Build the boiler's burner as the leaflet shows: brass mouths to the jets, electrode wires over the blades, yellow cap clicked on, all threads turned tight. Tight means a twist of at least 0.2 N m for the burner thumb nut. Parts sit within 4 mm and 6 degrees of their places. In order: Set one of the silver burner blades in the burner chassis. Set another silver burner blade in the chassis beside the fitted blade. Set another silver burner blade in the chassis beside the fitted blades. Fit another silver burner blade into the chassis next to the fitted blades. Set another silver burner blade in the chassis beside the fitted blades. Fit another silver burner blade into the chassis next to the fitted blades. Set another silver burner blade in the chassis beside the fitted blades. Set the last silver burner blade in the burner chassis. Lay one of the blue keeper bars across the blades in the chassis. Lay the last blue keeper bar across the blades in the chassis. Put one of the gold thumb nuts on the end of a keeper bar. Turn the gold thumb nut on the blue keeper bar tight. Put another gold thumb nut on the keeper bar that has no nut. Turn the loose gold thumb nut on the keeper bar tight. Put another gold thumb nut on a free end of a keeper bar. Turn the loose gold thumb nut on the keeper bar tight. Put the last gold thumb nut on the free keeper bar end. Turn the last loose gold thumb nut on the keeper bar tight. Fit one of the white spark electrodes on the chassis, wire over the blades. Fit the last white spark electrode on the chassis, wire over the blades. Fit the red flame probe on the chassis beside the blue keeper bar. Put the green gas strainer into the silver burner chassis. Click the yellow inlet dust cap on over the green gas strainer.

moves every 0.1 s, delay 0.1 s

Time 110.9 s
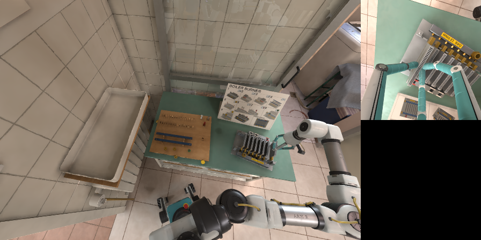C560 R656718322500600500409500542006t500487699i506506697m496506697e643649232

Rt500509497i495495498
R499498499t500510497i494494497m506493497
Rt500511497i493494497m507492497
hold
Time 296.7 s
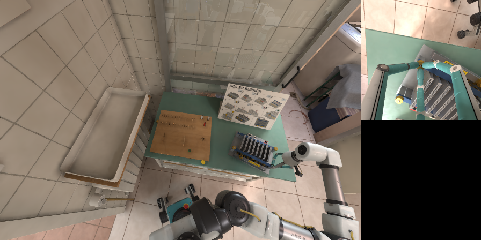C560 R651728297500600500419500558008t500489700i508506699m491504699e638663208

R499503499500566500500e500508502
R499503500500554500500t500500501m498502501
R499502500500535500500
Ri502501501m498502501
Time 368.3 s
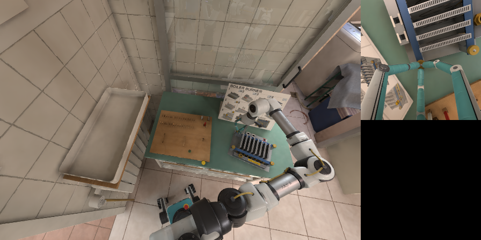C560 R607726358500600500409500459008t500490699i509505699m491505699e638650274

R499499499500426500500e501504500
R499499499500427500500
R499499499500427500500
R499499499500426500500
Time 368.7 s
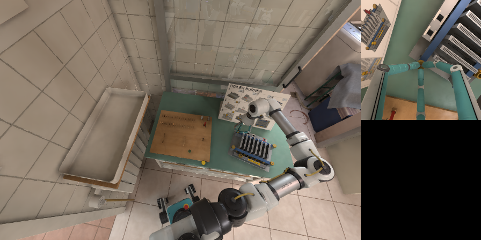C560 R607726358500600500473500404008t500490699i509505699m491505699e638651274

R499498499500426501500
R499498499500426501500
R500498498500426501500
R500499498500426500500
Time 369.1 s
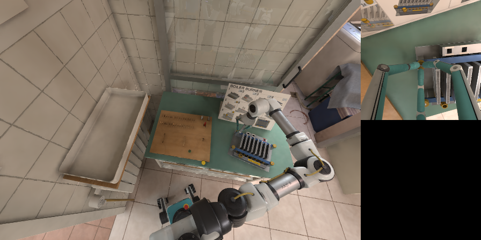C560 R607726358500600500566500425008t500490699i509505699m491505699e638650274

R499499498500426500500
R499499499500426500500
R499499499500426500500e501505501
R499498499500426501500
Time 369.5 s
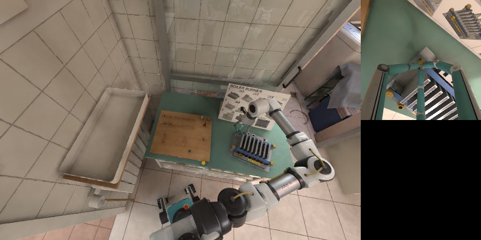C560 R607726358500600500600500491008t500490699i509505699m491505699e638650274

R499498499500426501500
R499498499500427500500
R499499499500427500500
R500499499500428500500
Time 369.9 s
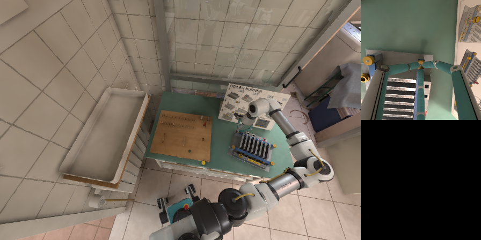C560 R607726358500600500570500571008t500490699i509505699m491505699e638651274

R500499499500436500500
R500499499500447500500
R499502498500467500500
R499505498500486500500
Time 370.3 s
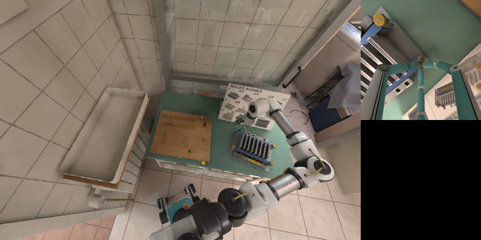C560 R607727358500600500505500600008t500490699i509505699m491505699e638651274

R499505498500510500500
R499503499500529500500
R499503499500549500500t500499501
R499503499500563500500
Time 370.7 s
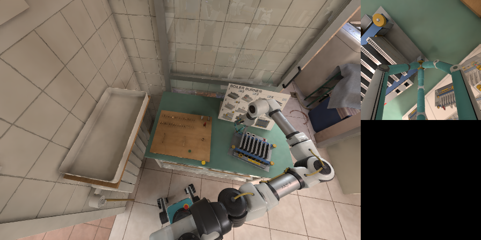C560 R607727359500600500517500598007t500490699i509504699m491506699e638651274

R499503499500571500500i500501501
R500503499500574500500
R500503499500575500500t500498501i500501501m500499501e501504500
R500503499500575500500
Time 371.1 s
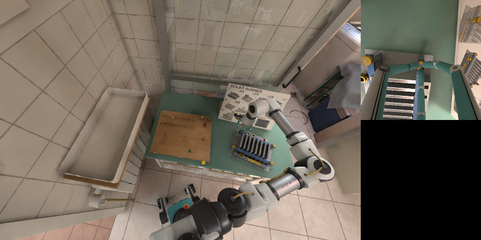C560 R608727359500600500589500546007t500491699i509504699m491506699e639650275

R499504499500575500500
R499504499500575500500i500502501
R499504499500575500500
R499504499500575500500t500498501m499499501
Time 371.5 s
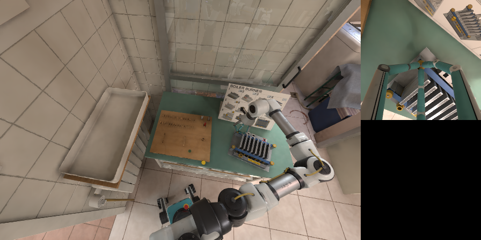C560 R608727359500600500596500471007t500490699i509504699m491506699e639651275

R499504499500575500500
R499504499500575500500t500497501
R499504499500575500500i500502501m499498501
R499504499500575500500i500503501
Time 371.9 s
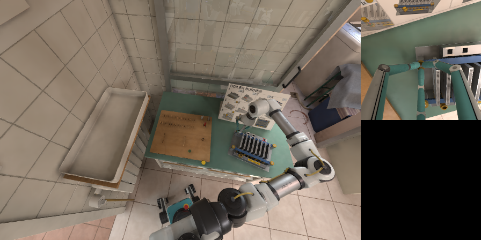C560 R608727359500600500539500408007t500490700i509504700m491506700e639650275

R499504499500575500500t500497500
R500504499500575500500m499498500e500505503
R500504499499575500500
R500504500499575500500t500501500
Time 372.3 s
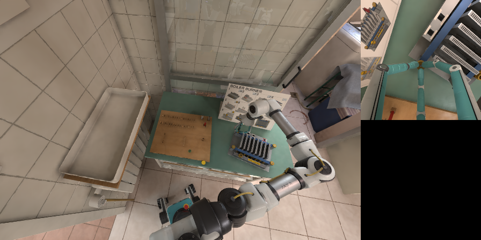C560 R608727359500600500454500411009t500487700i509504699m491505699e639650274

R499504499500575500500t500502500i500504501
R499504499500575499500
R499504499500576499500m499499501
R499504499500576500500
